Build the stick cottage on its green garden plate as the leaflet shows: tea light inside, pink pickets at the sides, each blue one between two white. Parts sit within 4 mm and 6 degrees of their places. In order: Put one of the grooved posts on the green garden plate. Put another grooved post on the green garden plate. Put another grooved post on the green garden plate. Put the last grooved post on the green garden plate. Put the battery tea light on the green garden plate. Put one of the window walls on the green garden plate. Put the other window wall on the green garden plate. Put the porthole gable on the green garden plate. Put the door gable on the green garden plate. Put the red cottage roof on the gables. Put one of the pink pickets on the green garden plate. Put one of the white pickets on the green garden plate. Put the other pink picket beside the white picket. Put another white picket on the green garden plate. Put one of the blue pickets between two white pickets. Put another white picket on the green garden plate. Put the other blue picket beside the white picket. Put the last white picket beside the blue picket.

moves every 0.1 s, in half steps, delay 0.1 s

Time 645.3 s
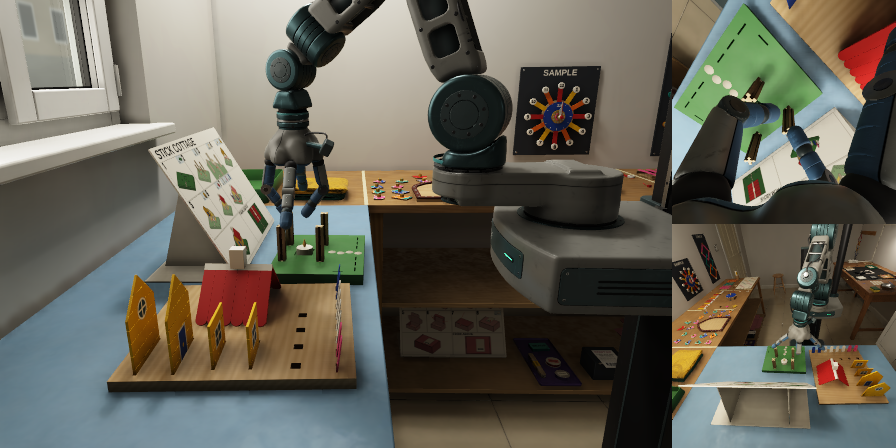C517 R476555477499600505400498505019t500480657i624500639m500519657r377500639e528445448

R493502390504498498500t500501499m500498499
R492504391506498500500t500499501m500502501
R494508393506498500500t500501499m500498499
R495510391504496501500t500505498i498500502m500492497r503500503
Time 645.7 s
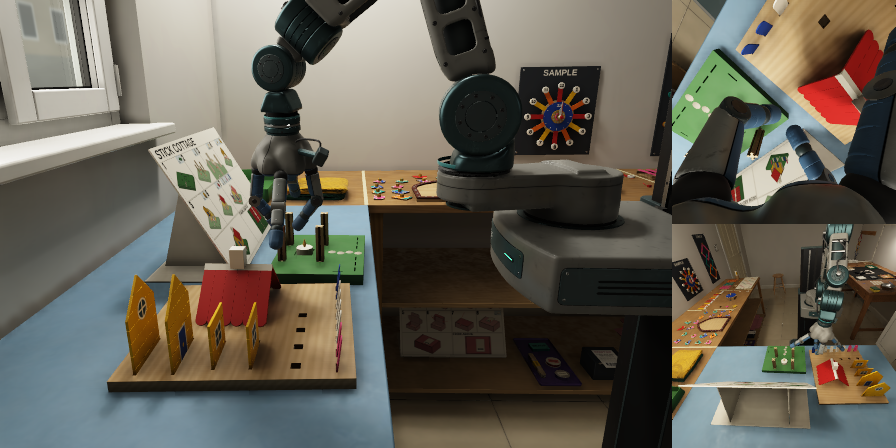C517 R474555451500600509400499504015t500482657i624500639m500517656r376500638e530445434

R493512390504496501500t500509496i494500505m500487494r507500506
R489514392504498498500i493500506m500488494r507500506
R487516395504498498500t500495502i502500498m500506503r498500498
R484520395506498500500t500497502i503500498m500504503r497500497
